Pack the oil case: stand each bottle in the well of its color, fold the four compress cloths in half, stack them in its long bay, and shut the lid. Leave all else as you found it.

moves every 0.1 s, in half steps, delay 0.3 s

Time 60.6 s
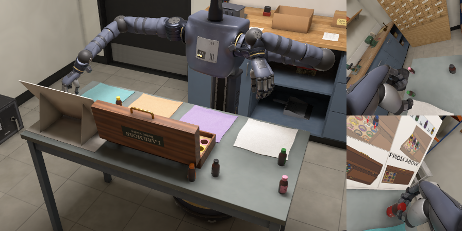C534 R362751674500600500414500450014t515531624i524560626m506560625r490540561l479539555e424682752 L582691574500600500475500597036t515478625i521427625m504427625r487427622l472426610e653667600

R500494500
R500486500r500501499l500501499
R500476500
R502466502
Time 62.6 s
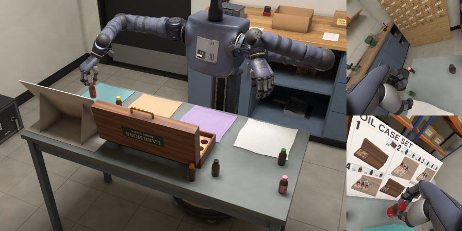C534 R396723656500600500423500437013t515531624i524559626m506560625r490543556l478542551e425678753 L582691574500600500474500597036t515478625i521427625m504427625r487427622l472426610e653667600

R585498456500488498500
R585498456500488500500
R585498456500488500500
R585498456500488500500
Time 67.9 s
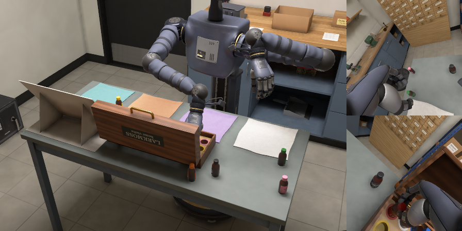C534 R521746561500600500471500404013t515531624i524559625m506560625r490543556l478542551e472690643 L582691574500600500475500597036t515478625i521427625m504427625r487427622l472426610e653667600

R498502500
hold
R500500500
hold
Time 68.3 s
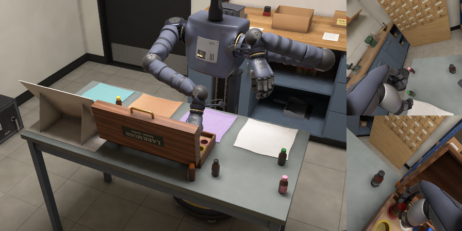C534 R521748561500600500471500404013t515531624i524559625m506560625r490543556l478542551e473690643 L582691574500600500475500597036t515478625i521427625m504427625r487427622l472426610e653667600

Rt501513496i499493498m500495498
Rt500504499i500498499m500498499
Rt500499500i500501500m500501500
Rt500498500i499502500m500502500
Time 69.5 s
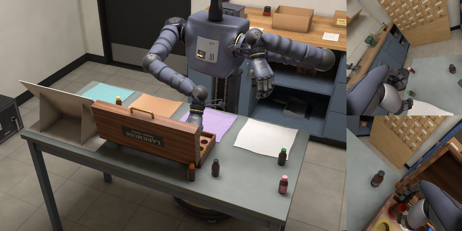C534 R521748561500600500471500404032t515523625i524569626m506569625r490542559l478541554e473690643 L582691574500600500474500597036t515478625i521427625m504427625r487427622l472426610e653667600

Rr500500502
hold
Rr500500502l500500502
Rr500499501
Rr500499501 Lt500504500i500495501m500498500r500501500
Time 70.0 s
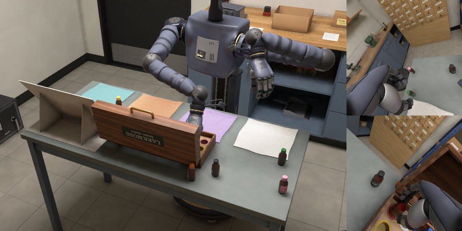C534 R521748561500600500471500404032t515523625i524570626m506570626r490541564l478540558e473690643 L582691574500600500475500597036t515478625i521427625m504427625r487427622l472426610e653667600

Rl501499501 Lt500514501i501484502m500490501r501513493l501506499
Lt500525500i502477501m501478501r502529475l505525489
Lt500527499i502473498m502472500r503531455l507535470
Lt500521498m502476499r502517458l505527455
Lr501505473l502511463
Lm500495499l500500481
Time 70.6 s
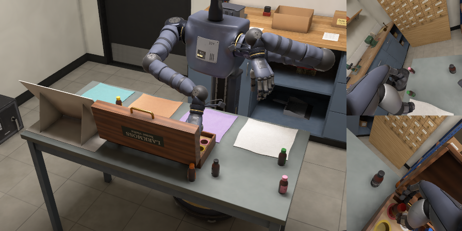C534 R521748561500600500471500404032t515523625i524570626m506570626r490540566l479539560e473690643 L582691574500600500475500597061t515491626i522412628m505417627r488442613l474435607e653667600

Lr500500498l500499494
Lt500501500r500500498
Lr500500498
Ll500500499
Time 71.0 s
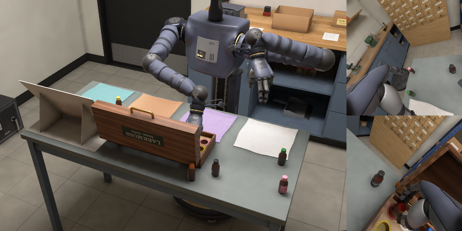C534 R521748561500600500471500404032t515523625i524570626m506570626r490540566l479539560e473690643 L582691574500600500474500597096t515511623i523395624m506394626r490461570l479462562e653667600

Lt500497501i500501501m500501500r500499497
R500496500 L502502500t500488501i500512501m500509500r500499498
R500488502 L504504498i500514501m500512500
R502476502 L508510497t500488500i500511500m500512500
R500466502 L513516493500502500500t500489500i500509499m500512500
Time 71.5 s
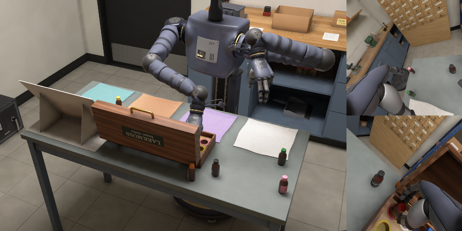C534 R521748561500600500471500404032t515523625i524570626m506570626r490540566l479539560e473690643 L582691574500600500475500597096t515512623i523395624m506394625r490461568l478461560e653667600

R497456508 L519522491500504500500t500487500i500511500m500512500
R491446517500502500500 L523526488500506500500t500487500i500512500m500512500
R472452534500504500500t500497500i500503500m500503500 L529534486500508500500t500488500i500512500m500512500
R450470553500506500500 L533540484498508500500t500499500i500501500m500501500
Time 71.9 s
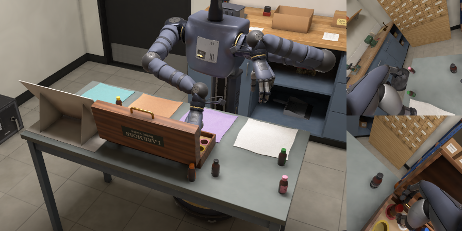C534 R521743561500600500471500404032t515523625i524570626m506570626r490540566l479539560e472688643 L584693573500600500475500597073t515497624i523410625m506408625r490460566l478461560e655670601

R437484564500506500500 L537546481498508500500t501494499i500503499m500503499r500500499l500500499
R431492569502508500500 L540550479500510500500t500499500i500503500m500504500r500500499l501500500
R429496573502508500500e424502553 L544552477500510500500t500497500m500505500r499500500e528560558
R429496573502508500500 L548554475498510500500t500498500m500504500r500500501e520558560
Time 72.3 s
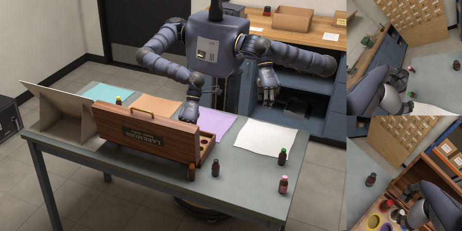C534 R516734568500600499468499405036t515522625i524572626m506572626r490540566l479539560e463683647 L590700570500600500480500598046t515483624i523423625m506422625r490460566l478461560e660679608

R429496573502508500500 L546554475498510500500t500493499i500503499m500503499r500500499
R429496571502508500500 L546556477500510500500t501484497i500507499m500506498r500500497l500500498
R427498571502508500500 L544556477500510500500t500498500i500502500m500501500r500500499l500499500
R425498571502508500500 L542554479498510500500t500495500i500503500m500504500r500500499l500499499e508532551
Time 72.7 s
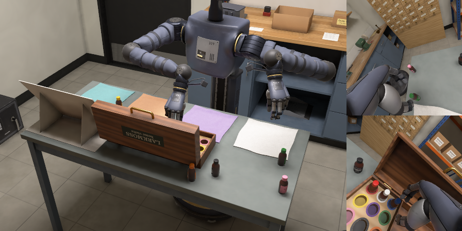C534 R501732583500600499463499407038t515521625i524573626m506573626r490540566l479539560e446682658 L600711565500600500488500599041t515481624i523426625m506425625r490460566l479461559e666691621

R425498569502508500500 L535552482498508500500t499509502i500496501m500498502r500500502l500500501e505528542
R425498567502508500500 L527550486500506500500m500498501e506518534
R425498565500506500500 L521550489500504500500e504508526
R423500565500506500500 L515546493498504500500e500512522
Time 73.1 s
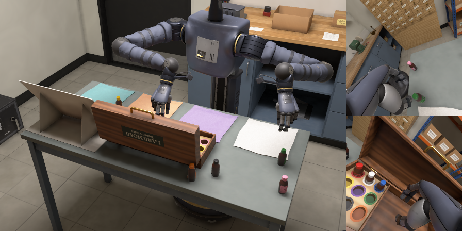C534 R485732598500600500457499410038t515521625i524573626m506573626r490540566l479539560e433681673 L609724560500600500496500600029t515473623i523430625m506429624r490460565l479461559e669699633

R421502565502506500500 L508540497
R421502563502506500500 L504534498
R420502560500506500500 L504530498500500500500
R418502558500508500500 L502524500
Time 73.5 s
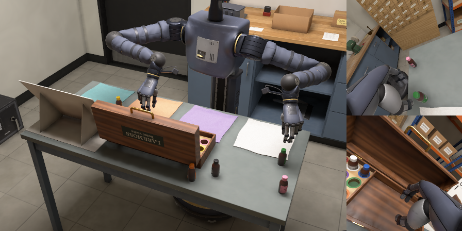C534 R469731613500600499453499412038t515521625i524573626m506573626r490540566l479539560e423681692 L614734557500600500499500600038t515480624i523427626m506427625r490460566l479461559e670702639

R418504556 L500516500
R420504554502506500500 L500512500
R424504551500506500500 L500506500
R428504547500506500500
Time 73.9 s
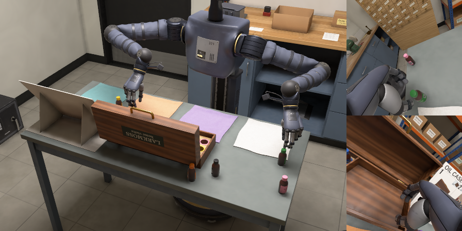C534 R451732626500600500448500414038t515521625i524573626m506573626r490540566l479539560e418680715 L615741557500600500500500600038t515480624i523427626m506427625r490460566l479461559e670702640

R437506542
R443510536500504500500
R456520529500504500500
R470530522
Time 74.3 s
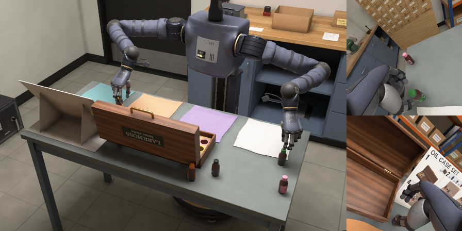C534 R435733637500600500445500417038t515521625i524573626m506573626r490540566l479539560e419680734 L615743557500600500500500600038t515480624i523427626m506427625r490460566l479461559e670702641

R483534513
R492530505
R498524502500502500500
R500516500
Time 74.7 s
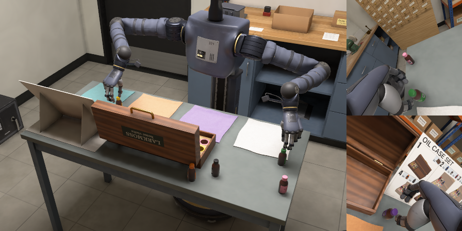C534 R425737644500600500443500418038t515521625i524573626m506573626r490540566l479539560e421681743 L615742557500600500500500600038t515480624i523427626m506427625r490460566l479461559e670702641

R500510500
R500504500
hold
hold
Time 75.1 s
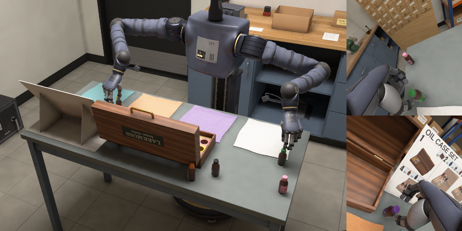C534 R424742644500600500443500418038t515521625i524573626m506573626r490540566l479539560e421682743 L615742557500600500500500600038t515480624i523427626m506427625r490460566l479461559e670702641

R500502500 L500504500
R500506500 L500508500
R498514500 L500514498
R498520500 L500520498e498506502
R500524502 L500522500e498508504
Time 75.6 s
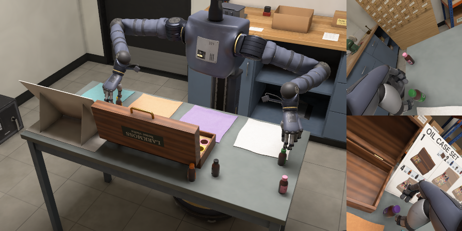C534 R424743644500600500443500418038t515521625i524573626m506573626r490540566l479539560e421682743 L615743557500600500500500600038t515480624i523427626m506427625r490460566l479461559e670702641

R500524502 L502524500e500506504
R500520500 L502522500
R500516500 L500516500
R500512500 L500510500
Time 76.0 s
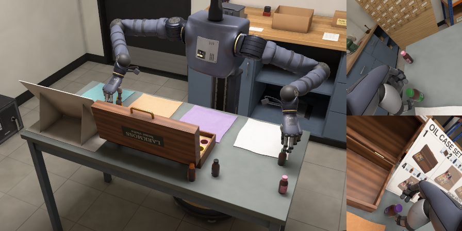C534 R424747644500600500443500418038t515521625i524573626m506573626r490540566l479539560e421683743 L615747557500600500500500600038t515480624i523427626m506427625r490460566l479461559e670703641

R500508500 L500506500
hold
hold
Rt500506500i500495500m500495500 Lt500494500i500505500m500505500
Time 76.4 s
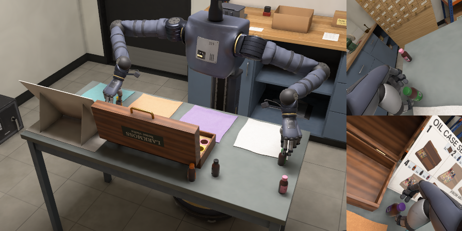C534 R424750644500600500443500418038t515521625i524573626m506573626r490540566l479539560e421684742 L615750557500600500500500600038t515480624i523427626m506427625r490460566l479461559e670703641

Ri500494500
Rt500506500i500494500m500494500 Lt500494500i500506500m500505500
Rt500505500i500494500m500494500 Lt500495500i500506500m500505500
Rt500505500i500494500m500494500 Lt500495500i500506500m500505500
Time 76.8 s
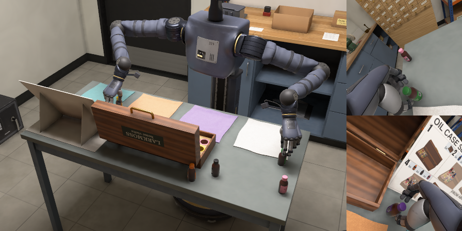C534 R424751644500600500443500418033t515523625i524571626m506571626r490540566l479539560e421685742 L615751557500600500500500600033t515477625i523429626m506429626r490460566l479461559e670703641

Rt500505500i500494500m500494500 Lt500496500i500506500m500505500
Rt500505500i500494500m500494500 Lt500496500i500506500m500506500
Rt500503500i500493500m500494500 Lt500495500i500506500m500505500
Ri500497499m500499499 Lt500500499i500501500m500506500
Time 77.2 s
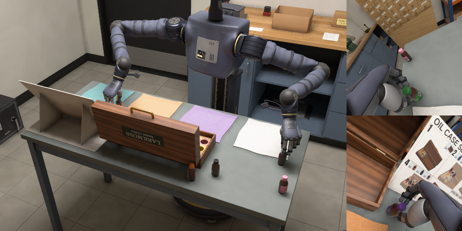C534 R424751644500600500443500418019t515530625i524563626m506563626r490540566l479539560e421685742 L615751557500600500500500600020t515471625i523437626m506435626r490460566l479461559e670703641

Rt501509497i499496498m500497498r500500499l500501499 Lt500500499i500500499m500506499
Rt501517494i498494497m499495496r500500497l501500497 Lt501494498i499505498m500502498
Rt502519493i498492497m499492496 Lt501486497i499508498m500503498r500499498l500500498
Rt501517494i498491497r500500497l501500497 Lt501483496i499509498m500503498r500500497l501500497
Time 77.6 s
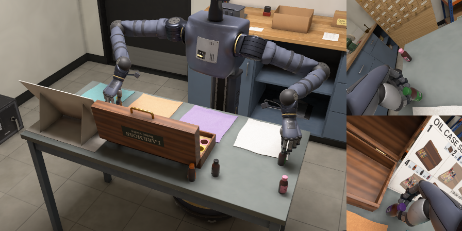C534 R424751644500600500443500418015t515530625i524560626m507560626r490540566l479539560e421685742 L615751557500600500500500600015t515470625i524439626m506441626r490460566l479461559e670703641

Ri498490497m500491497r500500497l501500497 L500500500t501485496m500505498
Rt501516495 Lr500500497l501499497
Rr500500497l500500498 Lr500500497
Ll500500498
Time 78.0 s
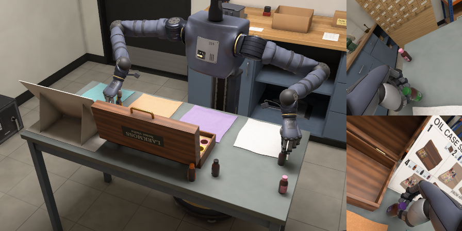C534 R424751644500600500443500418012t516533624i524560626m506560625r490540562l479539556e421685742 L615751557500600500500500600012t515468624i524441626m506441625r490460564l479461557e670703641

Rr500501497l500500498 Lr500500497l500500498
hold
Lt502487496r500499497l500499498
Rr499501498l500501499 L500494500
L500488500
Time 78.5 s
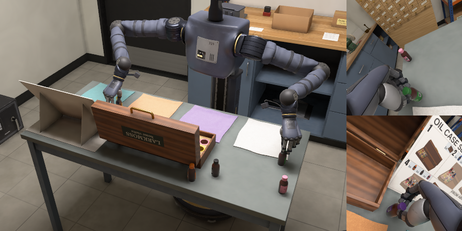C534 R424751644500600500443500418012t515532624i524560626m506559625r490540559l479539554e421685742 L615751556500600500500500600012t514468624i524441626m506441625r490460560l479460554e670703641

L500480500i498509497r500499498l500499499
L500470500
Rr500502499l500501499 L500458500e500496496
L500450500t503485495i498510496m500506497r499499499e498500494
